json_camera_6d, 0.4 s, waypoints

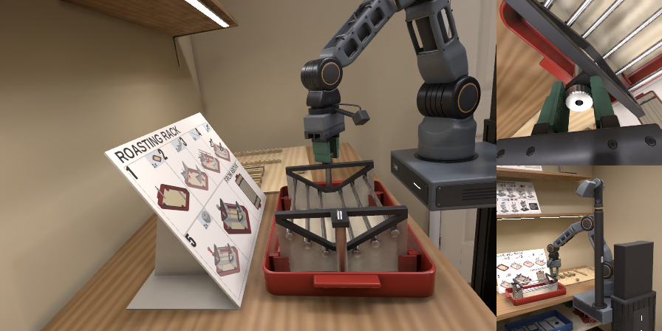R 191 -26 717, 14 95 28, -70 30 -65, 28. Base. Camera 332, -14 -95 -28
{"arm": {"position": [0.191, -0.026, 0.717], "rotation": [0.699, 0.105, -0.707, -0.701, 0.297, -0.648], "gripper": 0.028}, "base": [0.000, 0.000, 0.000]}

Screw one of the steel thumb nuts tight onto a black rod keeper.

{"arm": {"position": [0.191, -0.026, 0.717], "rotation": [-0.138, 0.298, -0.944, -0.980, 0.098, 0.174], "gripper": 0.000}, "base": [0.000, 0.000, 0.000]}
